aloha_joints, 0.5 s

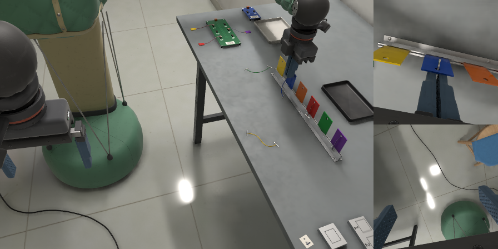R joints 93 9 -79 72 -90 101 -117, 873 133 258, 0 0 -100, 0 -100 0, 110. L joints -32 70 43 111 77 -104 -77, 500 741 79, 0 0 -100, 99 12 0, 2. Torso joints 585. Camera 1208 295 695, -66 12 -74, 17 99 2
[-0.565, 1.214, 0.754, 1.941, 1.335, -1.812, -1.336, 0.02, 1.631, 0.160, -1.385, 1.255, -1.579, 1.769, -2.041, 1.00, 0.585]

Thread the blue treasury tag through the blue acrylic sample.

[-0.564, 1.214, 0.757, 1.942, 1.339, -1.818, -1.335, 0.16, 1.631, 0.160, -1.385, 1.255, -1.579, 1.769, -2.041, 1.00, 0.585]
